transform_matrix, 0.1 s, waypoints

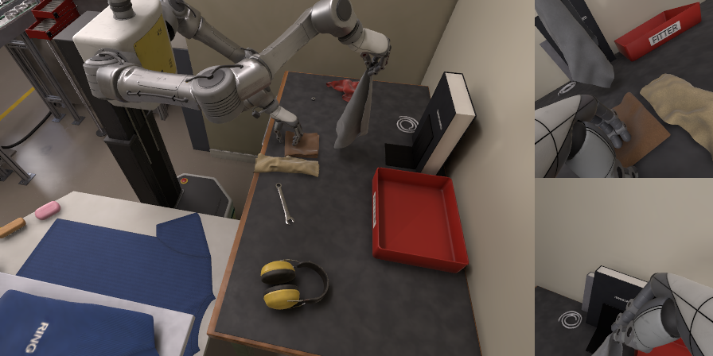R 832 -30 1311, 14 34 -93, 99 -5 13, 0, tips 18 47 135, 24 56 136, 6 53 137, -11 51 131. L 595 -13 939, 6 -12 -99, -100 -1 -6, 34, tips 15 -28 134, 25 -78 135, 7 -78 135, -11 -76 131. Base. Camera 689 -902 1820, -12 61 -78, 98 19 -1
right matrix: 0.003 0.991 0.136 0.832 0.940 -0.049 0.337 -0.030 0.341 0.127 -0.932 1.311; gripper: 0.000; thumb: 0.018 0.047 0.135; index: 0.024 0.056 0.136; middle: 0.006 0.053 0.137; ring: -0.011 0.051 0.131
left matrix: 0.000 -0.998 0.065 0.595 -0.992 -0.008 -0.123 -0.013 0.123 -0.064 -0.990 0.939; gripper: 0.034; thumb: 0.015 -0.028 0.134; index: 0.025 -0.078 0.135; middle: 0.007 -0.078 0.135; ring: -0.011 -0.076 0.131
base: 0.000 0.000 0.000

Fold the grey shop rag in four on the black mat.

right matrix: 0.002 0.990 0.140 0.833 0.942 -0.049 0.331 -0.029 0.335 0.131 -0.933 1.311; thumb: 0.021 0.071 0.125; index: 0.021 0.040 0.130; middle: 0.006 0.044 0.131; ring: -0.011 0.052 0.131
left matrix: -0.004 -0.998 0.068 0.598 -0.992 -0.004 -0.123 -0.013 0.123 -0.068 -0.990 0.938; gripper: 0.031; thumb: 0.014 -0.027 0.134; index: 0.025 -0.073 0.135; middle: 0.007 -0.074 0.135; ring: -0.011 -0.074 0.131
